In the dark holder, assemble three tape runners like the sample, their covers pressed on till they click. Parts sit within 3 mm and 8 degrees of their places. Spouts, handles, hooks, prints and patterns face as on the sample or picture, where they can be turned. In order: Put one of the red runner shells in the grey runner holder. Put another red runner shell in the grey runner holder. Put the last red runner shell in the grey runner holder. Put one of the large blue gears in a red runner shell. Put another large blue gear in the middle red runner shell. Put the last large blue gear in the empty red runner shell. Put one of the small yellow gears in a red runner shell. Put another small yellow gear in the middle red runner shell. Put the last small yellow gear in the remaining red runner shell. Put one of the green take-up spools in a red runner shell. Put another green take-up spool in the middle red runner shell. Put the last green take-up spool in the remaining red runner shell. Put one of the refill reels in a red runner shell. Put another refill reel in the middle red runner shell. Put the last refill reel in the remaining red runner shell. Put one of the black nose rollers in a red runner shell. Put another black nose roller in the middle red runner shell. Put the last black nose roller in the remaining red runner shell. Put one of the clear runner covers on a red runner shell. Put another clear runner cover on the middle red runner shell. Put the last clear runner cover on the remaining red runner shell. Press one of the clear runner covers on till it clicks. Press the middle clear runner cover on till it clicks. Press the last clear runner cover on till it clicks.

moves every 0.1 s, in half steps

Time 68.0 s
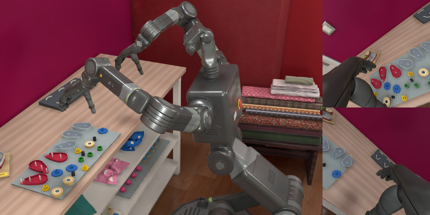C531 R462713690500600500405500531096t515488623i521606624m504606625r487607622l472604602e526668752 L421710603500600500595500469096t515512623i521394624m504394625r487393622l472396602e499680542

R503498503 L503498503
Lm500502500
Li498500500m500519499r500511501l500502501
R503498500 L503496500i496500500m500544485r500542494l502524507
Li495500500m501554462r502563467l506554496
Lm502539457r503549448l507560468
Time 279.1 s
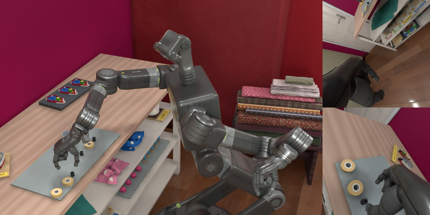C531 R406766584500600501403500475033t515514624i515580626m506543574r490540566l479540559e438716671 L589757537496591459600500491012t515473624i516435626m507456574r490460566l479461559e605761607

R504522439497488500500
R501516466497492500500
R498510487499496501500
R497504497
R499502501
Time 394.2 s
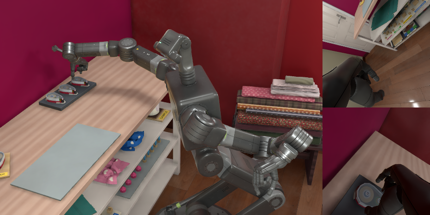C531 R379763786486599505536500593041t515508624i515585626m507544574r490539564l478539559e455713754 L589757537496591459600500491012t515473624i516435626m507456574r490460566l479461559e605761606

R510492495496468486500
R511500494498466485500
R508500494498466485500
R505502494498470487500
R503500494498480490500e510492507
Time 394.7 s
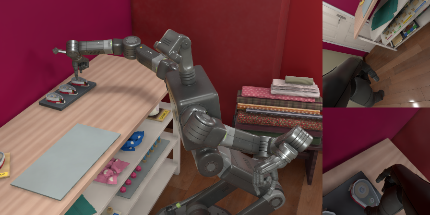C531 R382762785498600500509500600041t515508624i515585626m507544574r490540566l478539560e460713758 L589757537496591459600500491012t515473624i516435626m507456574r490460566l479461559e605761606

R501500496500490494500
hold
hold
hold
hold
Rt515509501i501509499m499500506r500500501
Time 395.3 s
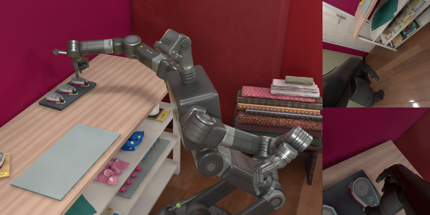C531 R383763785500600500504500600041t515508624i515585626m507544574r490540566l478539560e461712759 L589757537496591459600500491012t515473624i516435626m507456574r490460566l479461559e605761606

Rt543531494i503525495m498510532r499500517l500499504
Rt554554478i507544483m497553551r496527548l497508529
Rt536569460i508544476m498597527r493578545l487543544
Rt501566455i508528481m500595492r494597513l478573525
Rt485542470r496573483l484569497
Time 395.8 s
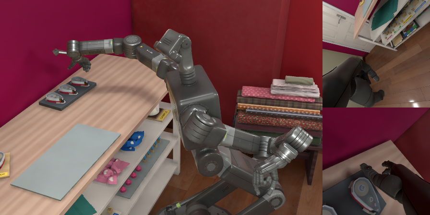C531 R383763785500600500505500600036t574584586i524637604m503634618r483612618l464580605e461712759 L589757537496591459600500491012t515473624i516435626m507456574r490460566l479461559e605761606

R499498499t487516490i503505494m501511492r500526486l495536487
Rt498499503i498493507m500493506l501513491
Rt496486510i491464524m499454520r501478513l501498501
Rt487473513i490429527m500412500r504428511l506462513
Rt474462507i495422514m502413466r506408474l515428495
